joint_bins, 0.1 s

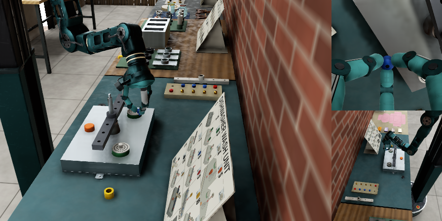R joints 42 5 105 -18 -76 -151, 346 -274 963, 0 4 -100, -33 94 3, 12, tips 0 -14 152, 14 8 152, -12 7 152. Torso joints 839. Base. Camera 335 -1260 1504, 9 87 -49, 99 -10 0

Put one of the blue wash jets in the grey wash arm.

142 123 134 131 131 122 1 128 127 129 129 128 130 127 129 129 128 128 128 128
